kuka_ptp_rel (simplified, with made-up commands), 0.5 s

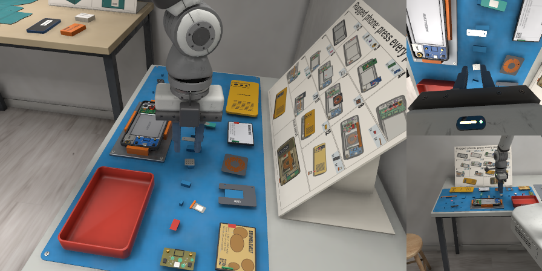R joints -10 43 108 1 29 -73, 562 89 48, -1 0 -100, 99 -12 -1, 27. Torso joints 545. Camera 502 -311 407, 17 75 -64, 98 -18 5

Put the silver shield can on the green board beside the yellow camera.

PTP_REL {A1 0.73, A2 2.17, A3 -0.34, A4 -0.45, A5 -1.97, A6 -1.03}
